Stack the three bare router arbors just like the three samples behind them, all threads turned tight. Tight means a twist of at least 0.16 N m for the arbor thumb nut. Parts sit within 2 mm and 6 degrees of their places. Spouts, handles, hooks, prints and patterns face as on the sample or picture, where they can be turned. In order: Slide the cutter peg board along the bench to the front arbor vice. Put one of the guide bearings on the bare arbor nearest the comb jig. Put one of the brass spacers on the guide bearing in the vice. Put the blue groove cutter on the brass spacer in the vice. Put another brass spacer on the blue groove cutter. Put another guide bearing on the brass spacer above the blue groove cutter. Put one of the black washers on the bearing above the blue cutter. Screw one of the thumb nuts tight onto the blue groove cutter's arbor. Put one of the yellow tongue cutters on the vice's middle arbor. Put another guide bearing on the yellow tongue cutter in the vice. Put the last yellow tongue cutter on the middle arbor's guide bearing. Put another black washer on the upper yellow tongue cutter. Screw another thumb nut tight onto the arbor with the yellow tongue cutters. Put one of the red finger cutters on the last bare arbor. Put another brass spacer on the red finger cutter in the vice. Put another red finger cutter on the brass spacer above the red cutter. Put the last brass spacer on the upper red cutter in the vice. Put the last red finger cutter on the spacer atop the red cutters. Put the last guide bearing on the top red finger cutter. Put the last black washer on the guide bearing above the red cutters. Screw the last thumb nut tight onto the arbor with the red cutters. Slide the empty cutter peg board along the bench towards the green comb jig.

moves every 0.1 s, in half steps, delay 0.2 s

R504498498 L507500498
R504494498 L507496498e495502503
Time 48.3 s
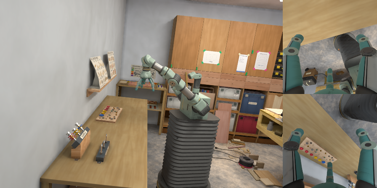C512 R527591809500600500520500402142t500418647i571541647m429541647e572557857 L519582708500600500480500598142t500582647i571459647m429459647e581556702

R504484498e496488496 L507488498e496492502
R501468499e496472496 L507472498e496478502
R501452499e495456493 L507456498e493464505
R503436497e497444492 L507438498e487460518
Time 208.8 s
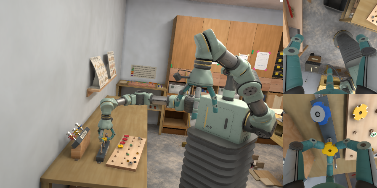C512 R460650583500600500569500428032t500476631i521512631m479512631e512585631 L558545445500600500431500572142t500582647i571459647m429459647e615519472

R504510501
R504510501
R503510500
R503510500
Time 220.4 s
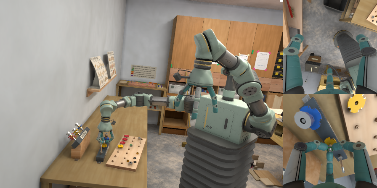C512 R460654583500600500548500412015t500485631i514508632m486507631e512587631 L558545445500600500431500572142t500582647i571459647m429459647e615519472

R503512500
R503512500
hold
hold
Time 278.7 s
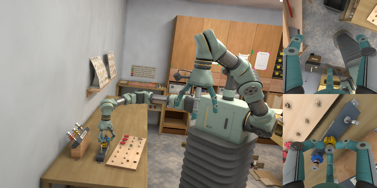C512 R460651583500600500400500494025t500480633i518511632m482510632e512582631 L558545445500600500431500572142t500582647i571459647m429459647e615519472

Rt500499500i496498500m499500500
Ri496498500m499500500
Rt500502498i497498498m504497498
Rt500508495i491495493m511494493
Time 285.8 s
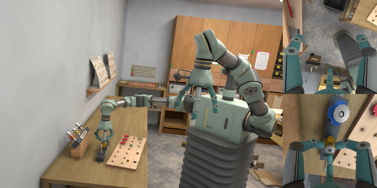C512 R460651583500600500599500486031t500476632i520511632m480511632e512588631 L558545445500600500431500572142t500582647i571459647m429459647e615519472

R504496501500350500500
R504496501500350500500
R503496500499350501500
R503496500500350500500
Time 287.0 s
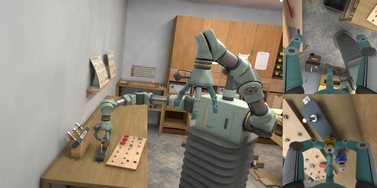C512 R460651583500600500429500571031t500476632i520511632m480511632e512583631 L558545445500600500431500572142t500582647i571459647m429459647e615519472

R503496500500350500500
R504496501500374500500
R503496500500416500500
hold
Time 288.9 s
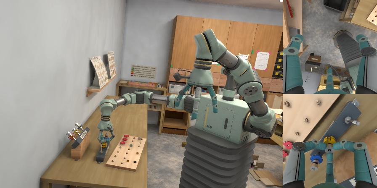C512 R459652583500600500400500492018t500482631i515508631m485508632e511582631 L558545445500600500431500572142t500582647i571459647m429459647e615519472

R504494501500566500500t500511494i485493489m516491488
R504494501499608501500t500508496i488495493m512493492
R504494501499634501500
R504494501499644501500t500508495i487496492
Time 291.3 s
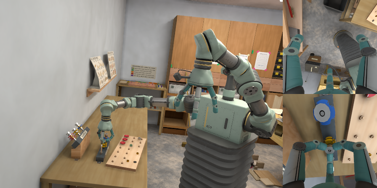C512 R460652583500600500555500417017t500483631i514507631m486508632e513591631 L558545445500600500431500572142t500582647i571459647m429459647e615519472

R503496500499650501500e497508492
R503494500500650500500
R501494501500650500500
R501496501500650500500
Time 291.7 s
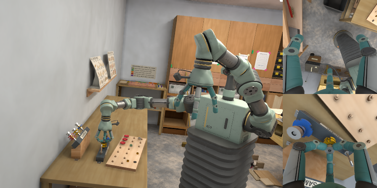C512 R460652583500600500489500401017t500483631i514508631m486508632e513593631 L558545445500600500431500572142t500582647i571459647m429459647e615519472

R501496501500650500500
R501496501500626500500
R501496501500582500500
R503494500500542500500
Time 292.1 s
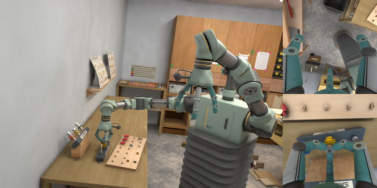C512 R460652583500600500416500445017t500483631i514508631m486508632e513595630 L558545445500600500431500572142t500582647i571459647m429459647e615519472

hold
hold
hold
hold
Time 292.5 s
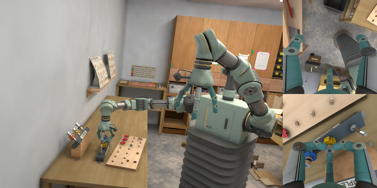C512 R460652583500600500408500461017t500483631i514508631m486508632e513595630 L558545445500600500431500572142t500582647i571459647m429459647e615519472

Rt500506496i490497494m510494493
Rt500499500i499500500m501500500
Rt500498500i501501500m499500500
R503496503t500498500i502501500m498501500
Rt500497499i503502499m498502499
Rt500496500i504502500m496503500
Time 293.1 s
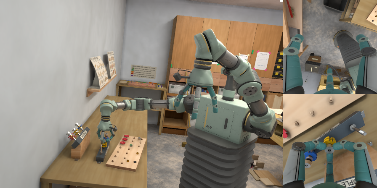C512 R460652583500600500408500462022t500480632i516509632m483509632e513595630 L558545445500600500431500572142t500582647i571459647m429459647e615519472

Rt500496500i504503500
Rt500498501i503502501
R504498498500476500500
R504496498500434500500
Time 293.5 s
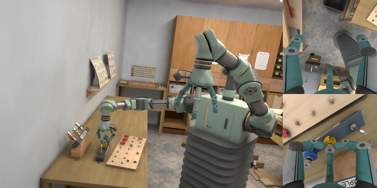C512 R460652583500600500408500462031t500476632i520512632m480511632e513595630 L558545445500600500431500572142t500582647i571459647m429459647e615519472

R504496498500392500500
R504496501500366500500
R504496501500356500500
R504496501500352500500
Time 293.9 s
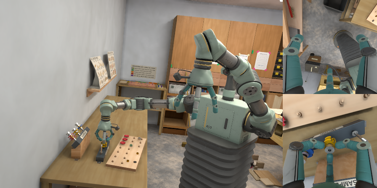C512 R460652583500600500440500420031t500476632i521512633m480512632e513594630 L558545445500600500431500572142t500582647i571459647m429459647e615519472

R503496500500352500500
R503496500499350501500
R503496500500352500500
R503496500500350500500
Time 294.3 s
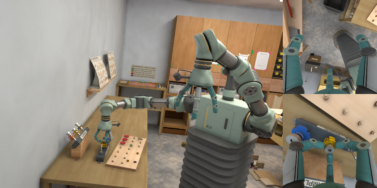C512 R460652583500600500505500400031t500476632i521512633m480512632e512591630 L558545445500600500431500572142t500582647i571459647m429459647e615519472

R503496500500350500500
R503496500500350500500
R504498501500352500500
R504496501500352500500
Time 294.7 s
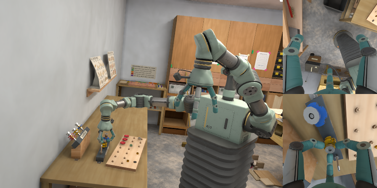C512 R460652583500600500575500434031t500476632i521512633m480512632e512589631 L558545445500600500431500572142t500582647i571459647m429459647e615519472

R504496501500350500500
R503496500500350500500
R503496500500350500500
R503496500500352500500
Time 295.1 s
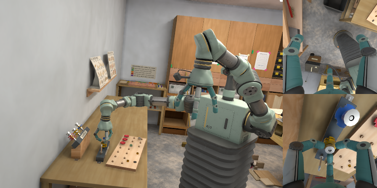C512 R460652583500600500600500508031t500476632i521512633m480512632e512587631 L558545445500600500431500572142t500582647i571459647m429459647e615519472

R503496500500352500500
R504496501500352500500
R504496501500350500500
R504496501500350500500
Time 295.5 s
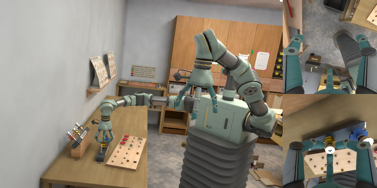C512 R460652583500600500564500577031t500476632i521512633m480512632e512586631 L558545445500600500431500572142t500582647i571459647m429459647e615519472

R503496500500350500500
R503496500500350500500
R503498500500350500500
R503496500500350500500
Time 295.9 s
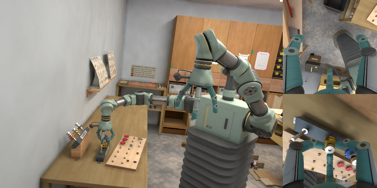C512 R460652583500600501490499599031t500476632i521512633m480512632e512584631 L558545445500600500431500572142t500582647i571459647m429459647e615519472

R504496498500350500500
R503496500500352500500
R503496500500352500500
R504498501500352500500
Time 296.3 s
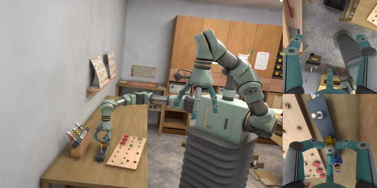C512 R460652583500600500422500562031t500476632i521512633m480512632e512583631 L558545445500600500431500572142t500582647i571459647m429459647e615519472

R503496500500374500500
R504496501500416500500
R503496500
hold
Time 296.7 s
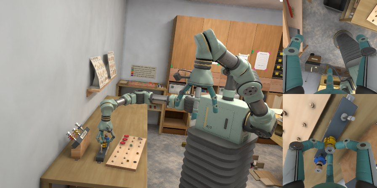C512 R460652583500600500400500498031t500476632i521512633m480512632e512582631 L558545445500600500431500572142t500582647i571459647m429459647e615519472

hold
hold
hold
Rt500506500i496498500m504498500
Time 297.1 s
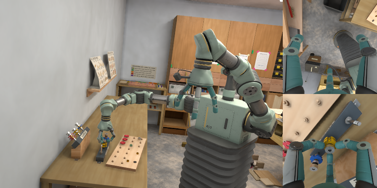C512 R460652583500600500400500491031t500476632i521512633m480512632e512582631 L558545445500600500431500572142t500582647i571459647m429459647e615519472

hold
Ri496498500m504498500
Rt500504500i496497500m504497500
Rt500498500i496497500m504497500
Ri498499500m499500500
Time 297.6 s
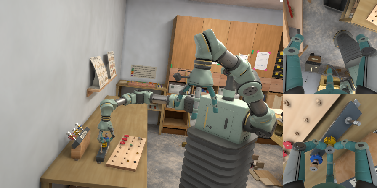C512 R460652583500600500400500491021t500482633i516509633m484509633e512582631 L558545445500600500431500572142t500582647i571459647m429459647e615519472

Rt500504497i493496495m507496495
Rt500511493i486492489m514492489
Rt500512493i485492488m515491488
Rt500509495i487493491m513492491
R506494500500524500500
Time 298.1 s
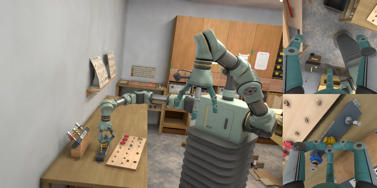C512 R459652583500600500400500491018t500483631i514508631m486509631e512582631 L558545445500600500431500572142t500582647i571459647m429459647e615519472

R506494500500568500500
R506494500500610500500
R506494500500636500500t500510494i486491490m514491490
R506494500500648500500t500512493i485490488m516490488
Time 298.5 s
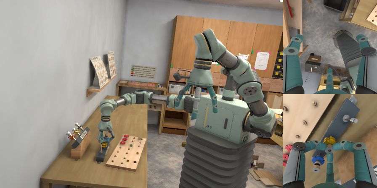C512 R460652583500600500401500517018t500483631i514509632m486509632e512582631 L558545445500600500431500572142t500582647i571459647m429459647e615519472

R504494498500652500500t500513492i483489486m517489486
R504494498500652500500
R504494498501652501500
R504494498501652501500t500513491
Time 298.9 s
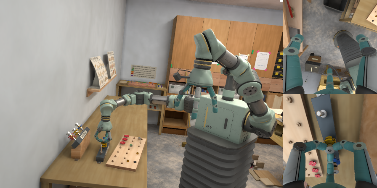C512 R460652583500600500451500587017t500483631i514508631m487509631e512584631 L558545445500600500431500572142t500582647i571459647m429459647e615519472

R504494498501654501500
R503494500499654501500
R503494500499654501500
R503494500499654501500
